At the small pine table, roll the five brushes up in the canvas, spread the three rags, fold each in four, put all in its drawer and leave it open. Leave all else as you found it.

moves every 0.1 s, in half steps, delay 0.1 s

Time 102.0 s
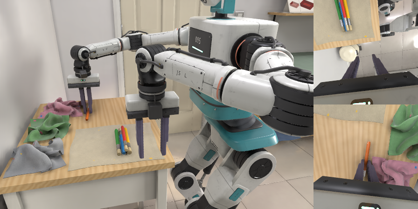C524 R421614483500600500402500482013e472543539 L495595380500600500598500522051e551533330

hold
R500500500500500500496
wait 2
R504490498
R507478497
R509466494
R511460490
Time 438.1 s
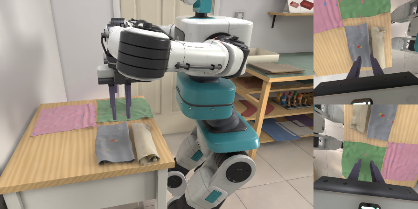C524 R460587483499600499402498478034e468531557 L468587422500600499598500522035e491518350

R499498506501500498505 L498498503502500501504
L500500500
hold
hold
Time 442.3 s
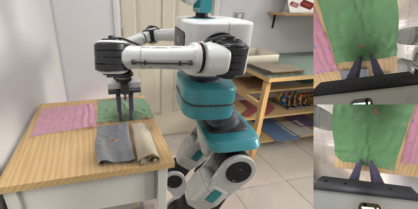C524 R453614522500600500402500478028e493542586 L466614468500600500598500522030e469530394

hold
R500506500500500500496 L500506500500500500496
hold
hold
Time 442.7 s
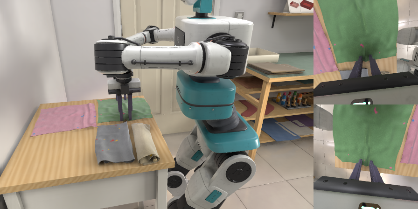C524 R453614522500600500402500478028e493542586 L466614468500600500598500522025e469530394

hold
hold
hold
R500506500500500500495 L498506499500500500495
hold
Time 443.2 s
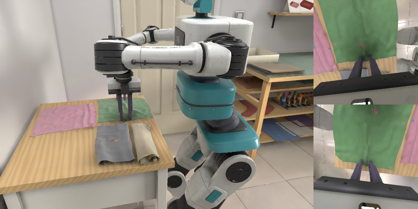C524 R453614522500600500402500478025e493542586 L466614468500600500598500522025e469530394

hold
hold
R500506500498500499496 L501506498498500499495
hold
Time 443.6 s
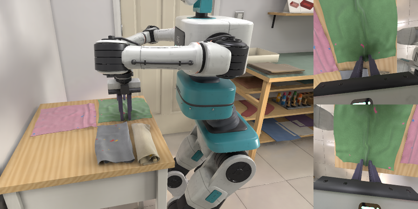C524 R453614522499600500402500478020e493542586 L465614468500600500598500522020e469530394

hold
R500506500500500500495 L501506498500500500496
hold
hold
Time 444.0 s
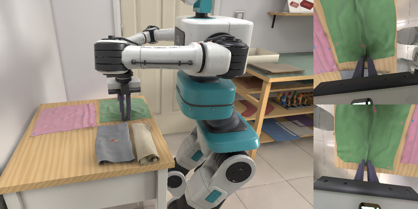C524 R453614522500600500402500478011e493542586 L466614468500600500598500522012e469530395

R502506501500500500497 L498506499500500500497
hold
hold
R500506500501500498497 L499506497498500499497
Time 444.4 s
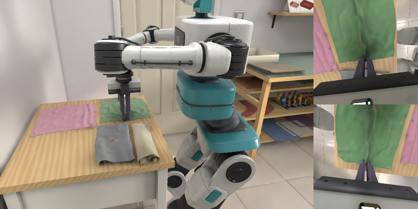C524 R453614522499600500402499478007e493542586 L465614468499600500598500522008e469530394

hold
R502506501500500500504 L501506498500500500504
R502506501500500500495 L501506498500500500495
hold
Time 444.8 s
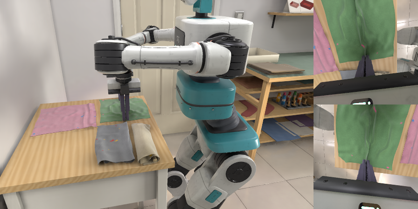C524 R453614522500600500402500478003e493542586 L465614468500600500598500522003e469530394

hold
hold
hold
hold
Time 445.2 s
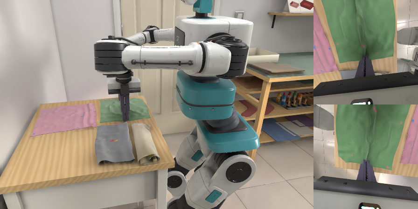C524 R453614522499600500402499478002e493542586 L465614468499600500598500522002e469530394

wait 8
R502500501 L501500498
R502492501 L501490498
R500478500 L501478498
R500466500 L501466498
R499462502e499482502 L498462499
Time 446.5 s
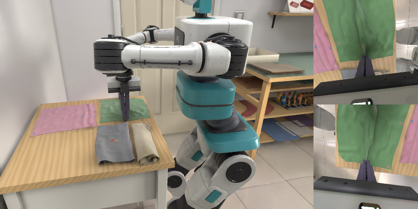C524 R453612522500600500402500478002e493541586 L466612468500600500598500522002e470529394

R500460500e499480502 L498462499
R502460501e501484503 L499460497
R503460499e497484498 L501458498
R501458498499500497500 L501458498499500497500
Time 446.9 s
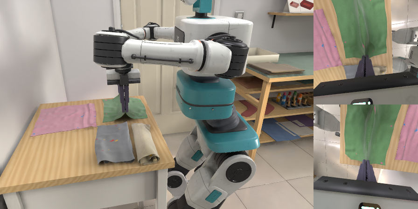C524 R453603522499600500402499478002e493537586 L465603467500600500598500522002e470524393

R501456498 L501456498500500496500
R503456499502500497500 L501456498e505472491
R502458497502500497500 L504458498501500498500
R502462497500500496500 L504462498500500496500
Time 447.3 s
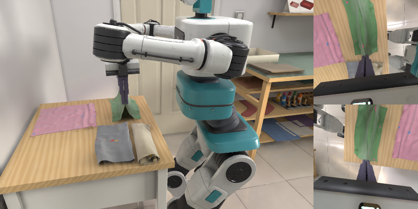C524 R454593522501600500402501478002e492534586 L466593467501600501598499522002e471519392

R502466497 L504468498
R505472499502500497500 L504472498499500497500
R508476498502500497500 L508474498500500496500
R509478496500500496500 L509478496
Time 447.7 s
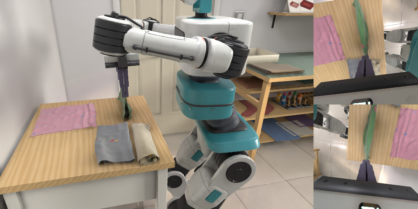C524 R454586521504600501403504478002e490531584 L467586466504600501598496522002e472516391

R509482496500500496500 L509482496502500497500
R508486498 L509486496
R507490497501500498500 L508492498499500497500
L504496500
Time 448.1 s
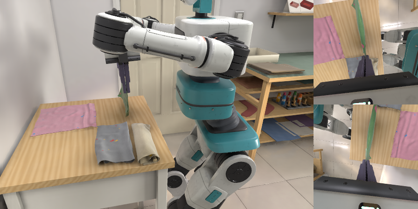C524 R456582521506600501403506478002e489530584 L468582466506600502597494522002e472515389

hold
hold
hold
hold
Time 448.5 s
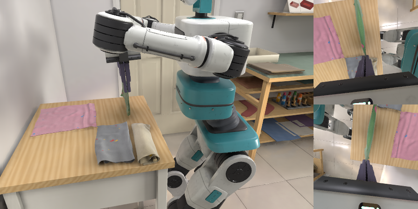C524 R457581520506600502403507478002e489530583 L469581466507600501597493522002e472514390

hold
hold
hold
hold
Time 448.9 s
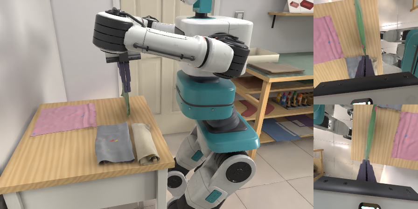C524 R457581520506600502403507478002e489530583 L469581466507600501597493522002e472514390

hold
hold
hold
hold
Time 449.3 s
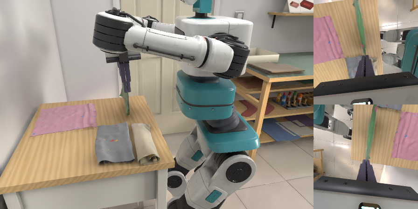C524 R457581520506600502403507478002e489530583 L469581466507600501597493522002e472514390

hold
hold
hold
hold
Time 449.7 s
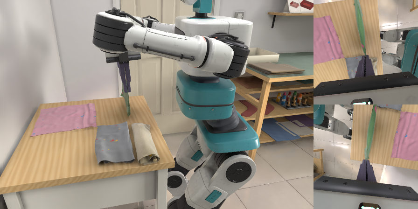C524 R457581520506600502403507478002e489530583 L469581466507600501597493522002e472514390

hold
hold
R489500498 L488500497
R475498494499500502500 L475498494501500503500
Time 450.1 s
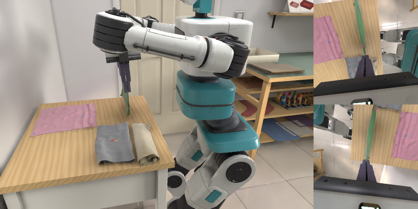C524 R457581520506600502403507478002e489530583 L469581466507600501597493522002e472514390

R460498490500500504500 L458498489500500504500
R444496487498500508500 L444496487499500506500
R434496486498500508500 L435496484498500508500
R430496484498500511500 L430498484498500511500e502492501
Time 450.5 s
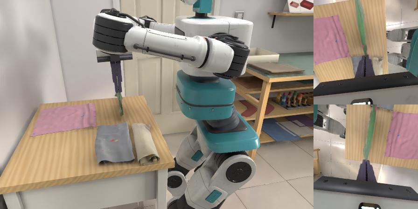C524 R447580518503600500403503478002e485530580 L459580463503600501598497522002e472515389

R435498484498500511500 L437498485498500511500
R443498486498500511500 L444496487499500509500
R452500490499500509500 L451500489498500508500
R459504491499500509500 L457504490498500508500
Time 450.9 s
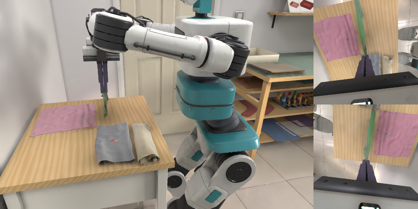C524 R433580515497600499403497478002e479530575 L445580460497600500598503522002e472514389

R467506492498500508500 L468506495498500508500
R477508495498500508500 L479508496499500509500
R489514498498500508500 L489514498499500509500
R502520501499500506500 L500520500499500506500
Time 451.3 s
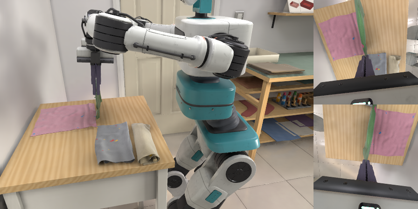C524 R427581513491600498403491478002e478530572 L439581459491600498597509522002e472515390

R508526502499500506500 L508528502499500506500
R511532502498500508500e518506520 L512532503499500506500
R519534504498500508500 L520532502498500508500
R527532505498500508500 L525534506499500509500
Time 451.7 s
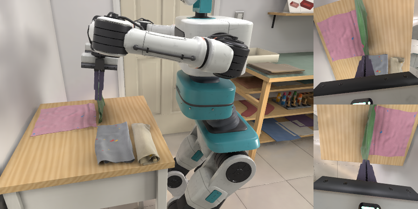C524 R429588514486599497404485478002e481532576 L441587459486599497597514521002e472517389

R534536506497500510500 L533536508499500509500e500502500
R537536508498500508500 L537536508498500508500
R539536509499500506500 L540534508498500508500
R537534508499500506500 L539534509498500508500
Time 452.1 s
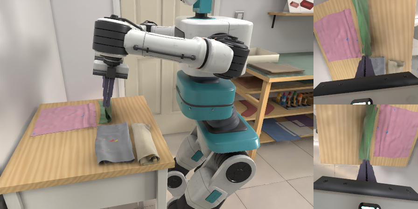C524 R436595516479598495405479478002e488535582 L448595461479598495595521521002e472517390

R535534507 L537534508498500508500
R535534507498500503500 L535534507499500506500
R533532508500500504500 L531532507499500506500
R531530507 L529528506499500506500
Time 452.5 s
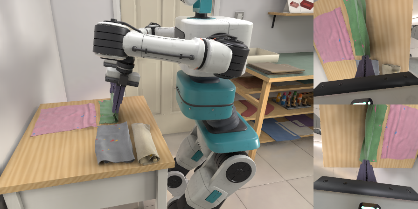C524 R444603517476597494406475479002e494538587 L456603462474596494594527521002e471520393

R527528505499500502500 L527528505499500506500
R525526506498500503500 L525528506499500506500
R523524505500500504500 L523526505499500506500
R520524505500500504500 L520522505500500504500
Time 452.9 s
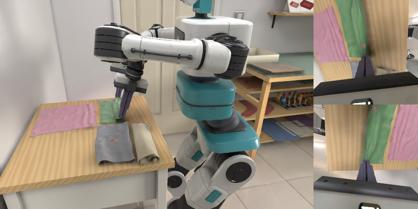C524 R450609519473596494406473479002e499540590 L462609464469595493593532521002e470522397

R514518504 L515518502500500504500
R510512503499500502500 L511512502
hold
L502502501e501492505
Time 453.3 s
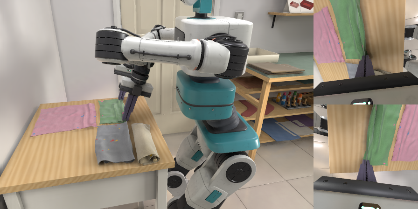C524 R453613519471596493407471479002e503541592 L465612464467594493592534521002e469524400

L500500500e501492503
R500500500
L500500500
hold
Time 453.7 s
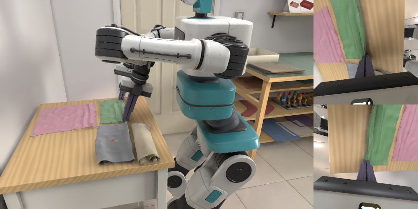C524 R453613519471596493407471479002e503541592 L465612464467594493592534521002e469524401

hold
R503492499501500498500 L503494499
R504486500 L504486500
R507484500502500497500 L507484500
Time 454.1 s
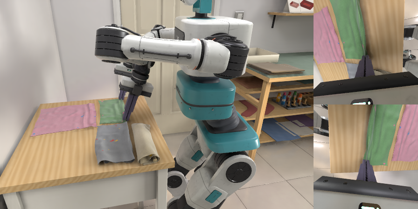C524 R453611519472596494407471479002e503541592 L465612464467594493592534521002e470523401

R511486502501500494500 L509486501
R512490500 L511490502
R511498502500500496500 L512496500
R512500500500500496500 L513500501
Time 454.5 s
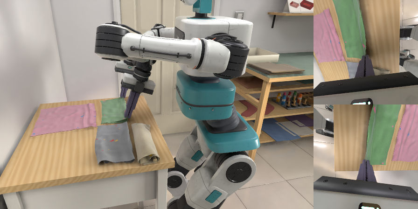C524 R455609519475597494406474479002e502540592 L467609465467594493592534521002e470522401

R513500501500500496500 L513502501
R513502501502500497500 L513502501
R513502501502500497500 L514502499
R514502499 L512502500
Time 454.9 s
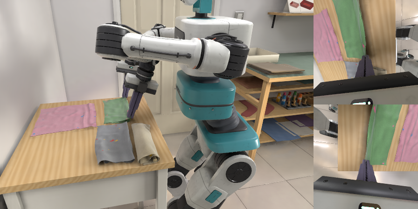C524 R458609520478597495405478478002e502539592 L471609465467594493592534521002e470522402

R512502500499500497500 L512502500
R509506501 L510506499
R507510500 L507510500
R507512500 L506512501
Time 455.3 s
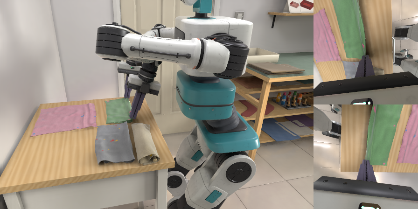C524 R461610520480598495405479478002e503540592 L473610465467594493592534521002e470523403

R504510500 L504510500
R502506501
hold
hold
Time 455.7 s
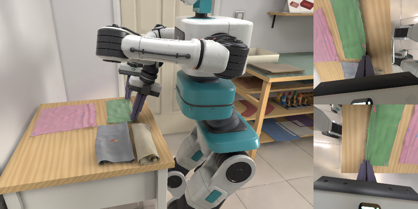C524 R461612520480598495405479478002e503540592 L474612465467594493592534521002e469524404

R502502501500500500514 L502500501500500500515
L502500501500500500514
R504500500 L503498502
R504498500500500500517 L504496500500500500517
R504498500 L504494500
